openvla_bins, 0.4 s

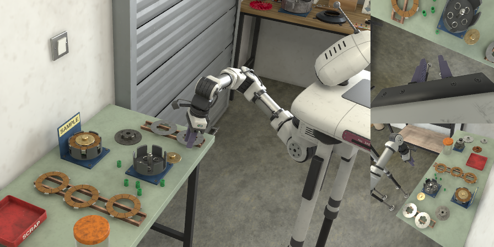R 13 66 1684, -27 83 49, -17 -54 82, 30. Base. Camera 1202, 6 -84 -55

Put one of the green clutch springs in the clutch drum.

71 158 158 127 130 148 70 128 128 128
